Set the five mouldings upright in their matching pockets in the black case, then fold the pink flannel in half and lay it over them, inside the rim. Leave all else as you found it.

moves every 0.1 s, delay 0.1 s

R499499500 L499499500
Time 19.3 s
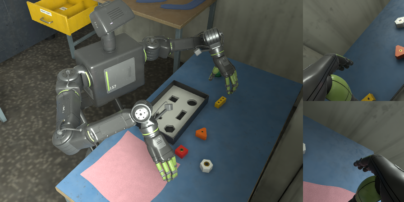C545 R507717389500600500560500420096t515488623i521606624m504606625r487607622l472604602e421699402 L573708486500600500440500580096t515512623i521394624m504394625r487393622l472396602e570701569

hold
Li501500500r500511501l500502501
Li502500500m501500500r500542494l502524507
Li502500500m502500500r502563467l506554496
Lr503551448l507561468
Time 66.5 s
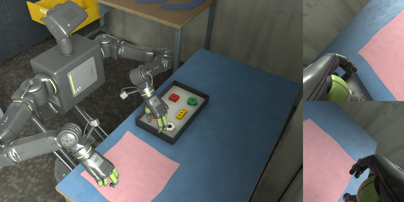C545 R455725379500600500587500451043t514518624i524576625m506576625r490540566l479539560e360698386 L498724439500600500432500574052t515487624i524420625m507419625r490460566l478461560e510701525

L487501470
L491501481499501500500
L496500491
hold
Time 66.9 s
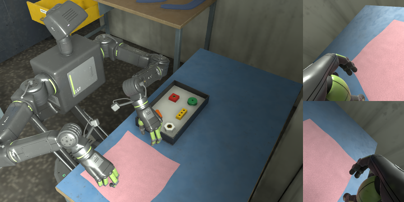C545 R455725379500600500587500451043t514518624i524576625m506576625r490540566l479539560e360698386 L492725425500600500435500576052t515487624i524420625m507419625r490460566l478461560e504700512

hold
hold
hold
hold
R500506501 L499507501t500497500i500502500m500501500
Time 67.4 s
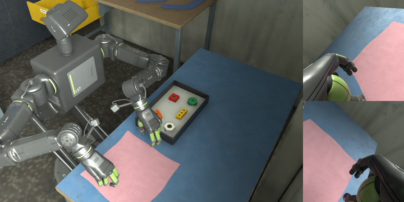C545 R455725379500600500587500451043t514518624i524576625m506576625r490540566l479539560e360698386 L492725424500600500435500576052t515487624i524420625m507419625r490460566l478461560e503700512

R501515501 L500515502500500499500t501488499i499506500m500506499r500500498l501499498
R503525501500499499500 L500525502t500496500i500502500m500502500r500499500l500499500e501512503
R503530502 L500530501t501486498i499507499m500508499r500499498l500499498e501514504
R502528502499499500500 L500527501t500503501i501500500m500500501r500500501l500500501e500515503
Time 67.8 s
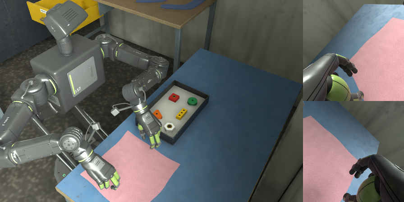C545 R456732379500600500587500451043t514518624i524576625m506576625r490540566l479539560e359700386 L492732424501600500435501576041t515479624i523424625m507423625r490460565l479461559e504703513

R502522501 L500521502e500510502
R501516502 L500516502e500508502
R500512502 L500513502i500499500
R500511501 L500512502
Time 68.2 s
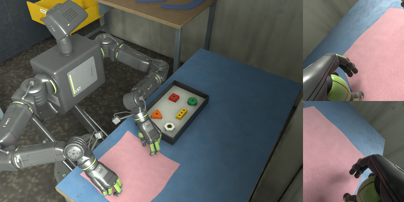C545 R457743379500600500588499452043t514518624i524576625m506576625r490540566l479539560e359703386 L492743424501600500435501576043t515482625i524424625m507423626r490460566l479461560e504709514

R500510501 L500510501
R500506502 L500505501
Lt500500499
Rt501500501m501501501
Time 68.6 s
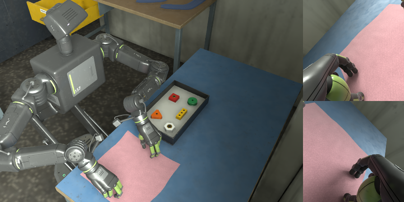C545 R457746379501600499588499452043t514518624i524576625m506576625r490540566l479539560e358704386 L492746424501600500435501576044t515482625i524424625m507423626r490460566l479461560e504711514

hold
R500503501t501505500i500496500m501496500 L500503501t500496500i500505500m500506500
R501503500t501505500m500495500 L501503500
R503503499i500495500m500495500 L503502499i500505500
R504503498t501501500i500495500m500495500 L504503498t500499500i500505500m500501499
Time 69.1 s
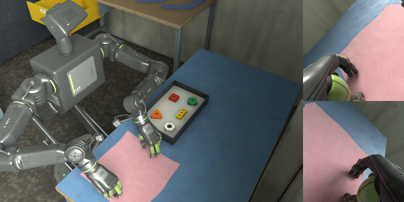C545 R457746379500600500588499452041t514517624i524573625m507573625r490540566l479539560e359704386 L492746424501600499435501576042t515483624i524428625m507425626r490460566l479461560e504711514

R504503497i500495500m500495500 L505503498i500505500
R505503497t501502500i500495500m500495500 L505503498i500505500
R505503497t501503500i500495500m500495500 L505502497t500498500i500505500
R505503496t501503500i500496500m500495500 L506502497t500497500i499505500
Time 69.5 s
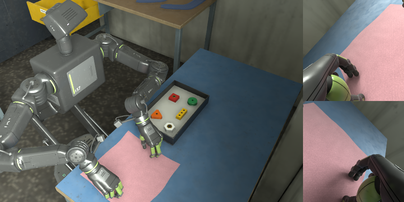C545 R458746378500600500588500452041t514512625i524567625m507567625r490540566l479539560e361704386 L493746423500600500435500576042t515487625i524433625m507426625r490460566l479461560e503711514

R505503496i500496500m500495500 L506502497t500497500i500505500
R504502496t500504499i500496500m500496500 L506502498t500497500i500505500
R504502496t500504500i500497501m500496501 L506502498i500504500
R505502496t500503500i500497501m500496501 L506502497i500504500
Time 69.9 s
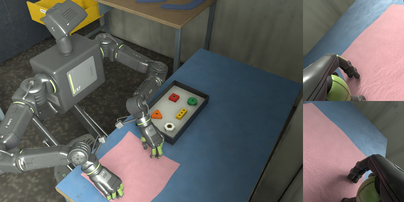C545 R460746377500600500588500452037t515508625i524561625m507560625r490540566l479539560e362705386 L495746421500600500435500576042t515490625i524440625m507426625r490460566l479461560e503710513

R505502497i500497501m500496501 L506502497t499496499i500504500
R504502497i500496500m500496500 L506502497t499496500i500504501
R504502496i501497501m500496501 L506502497i500504501
R505502496i501497501m500496501 L506502498i500504500
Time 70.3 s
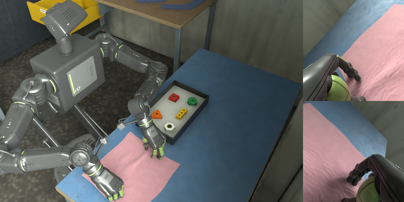C545 R461746376500600500588499452031t515507624i523553625m506553625r490540566l479539560e364705386 L496746420500600500435500576039t515491624i524447625m507426625r490460566l479461560e503710512

R504502496i501497501m500496501 L506502498i500504500
Rt500508500i500501500m500500501 Lt500491500i500500499m500501501
R502502499t500514499i499499499m500499499r500500499l500500499 Lt500486499i499501499m500503500r500500498l500500498
R501502499t500519499i499496499m500497498r500500497l500500497 L503502500t500482498i499502498m499504499r500500497l501500497
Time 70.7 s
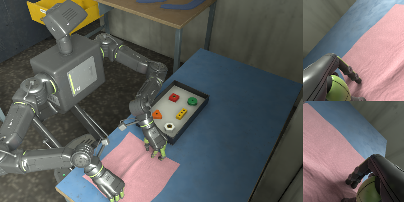C545 R463746374500600500588499452025t516507624i523548625m506547625r490540566l479539560e365705385 L498746419500600500435500576037t515492625i523454624m507427625r490460566l479461560e502710511

Rt500520498i499495498m499496498l501500497 Lt500482498i500502499m499506499
Rt500519498i499495498m499495498r500500497 Lt501484499i500501500m500506499r500500497l501499497
Rt500516498i499496498r500500497l501501497 Lt501486499i501500500m500505500r500500497
Rm500498500 Lm500504500l500500498
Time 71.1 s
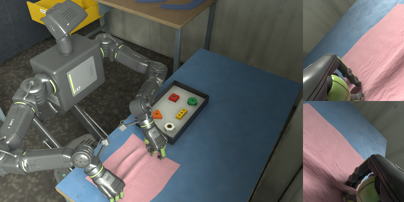C545 R463746374500600500588500452007t515521624i522543623m505543622r490540563l479539557e365705385 L498746419500600500435500576021t515482624i521459622m506434624r490460562l479460556e502710511

Rr500500497l500500498 Lt501487498m500504500r500500497l500500498
Rt501510498r500500497l500500498 Lt501487498m500504500l500500498
Rt501511498l500500498 Lr500499497l500499498
Rr500501497l500501498 Lt500490498m500503499l500499498
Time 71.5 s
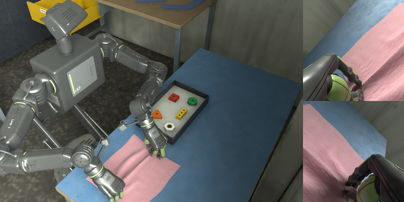C545 R463746374500600500588500452005t515523624i522543622m505542623r490540560l479540554e365705385 L498746419500600500435500576013t515476624i523458623m506438624r490460559l479460554e502710511

Rl500501498 Lt500491498
Rt500511499i500499500 Lm500502500r499499499l500499499
Rt500511498r499501499l500501499 Ll500499499
Lt501494499m500502500r499499499
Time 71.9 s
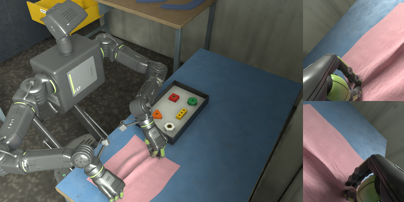C545 R463746374500600500588500452004t516524624i522543623m505542623r490541557l478541552e365705385 L498746419500600500435500576006t515470623i522458622m506441623r490459557l478459552e502710512

Rt500512498r499502499 Lt501494499r500498499
Rt500511498 Lm500502499
Lt501494499m500502500
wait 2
Rt500514497i499498499m500498499 L501500501t501491498i499502499m500502499
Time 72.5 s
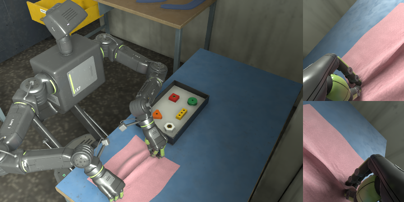C545 R463746374500600500588500452003t516525624i523543623m505542623r490543556l478542551e365705385 L498746419501600500435501576003t515468623i523458623m506443624r490457556l478458551e502710512

R501501500t501522493i497494497m499494496r500500501 Lt502483494i497505497m500506497r500500501l500500501
Rt502527491i496492496m499492495 Lt502479492i497507496m499508496
R500501501t502525491 Li497508496m499507497
Rr500500499 Li498511495r500500499l501500499
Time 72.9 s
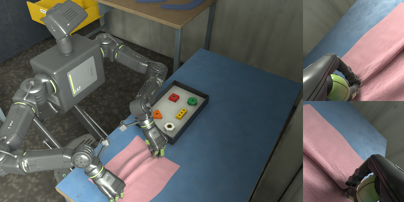C545 R463746374500600500588500452000t516528623i523542623m506541622r490543557l478542551e365705385 L498746419500600500435501576000t513462621i520456623m506448621r490457557l478458552e502710512

Rt502525491
R500498501 L500497501t504483493i497510495m500504498
R500495501m499492495 L500494501m500505498
R500492501 L500492501
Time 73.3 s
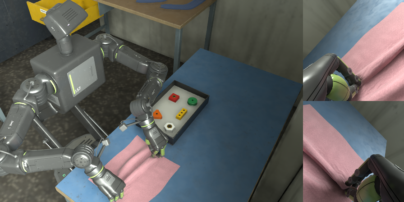C545 R463746374500600500588500452000t516529623i523542623m505541622r490543556l478542551e365705385 L498746419501600500435500576000t513462621i521457623m505449621r490457556l478458551e502710512

R499490502 L499490501
R499488502 L499487502
R500485501 L499486502i498510495
R500485501 L500486501
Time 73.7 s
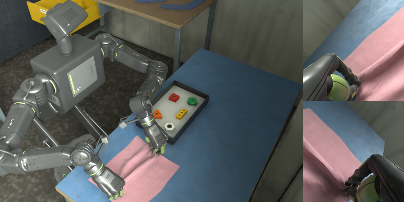C545 R463741374500600499588499452000t516529623i523542623m505541622r490543556l478542551e365703385 L498741419501600500435501576000t513462621i521457623m505449621r490457556l478458551e503707511

R500487501 L500487501
R500492501 L500492501
hold
hold
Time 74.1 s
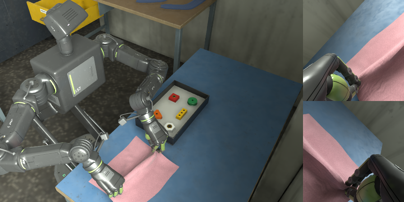C545 R463738374501600500588499452000t516529623i523542623m505541622r490543556l478542551e366702385 L498738419501600500435501576000t513462621i521457623m505449621r490457556l478458551e502706511

hold
hold
R500498502
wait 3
R500490502 L499490502
R500481502e502490499 L499480501500499500500
R500470501e504487499 L500469501e498480494
